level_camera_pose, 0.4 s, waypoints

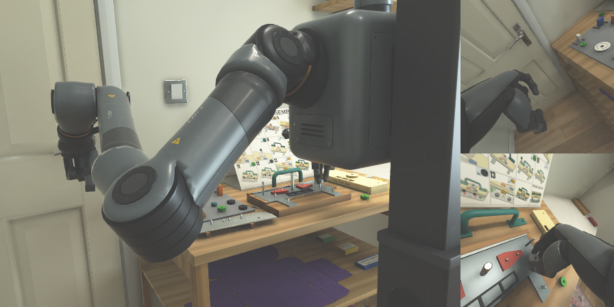R 277 294 1113, 1 100 0, 53 0 85, 13, tips 16 30 124, 25 61 124, 6 57 125, -14 43 57. L -320 204 757, 0 100 1, 48 1 -88, 19, tips 17 -22 107, 26 -71 109, 6 -44 75, -13 -41 67. Base. Camera 356, -1 18 98, 100 4 0
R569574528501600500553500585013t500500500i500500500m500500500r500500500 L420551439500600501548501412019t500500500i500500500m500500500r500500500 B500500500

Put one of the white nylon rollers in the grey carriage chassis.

R569576528501600500553500585001t501510498i500495499m500495498 L420551439501600501548501412019m500500501
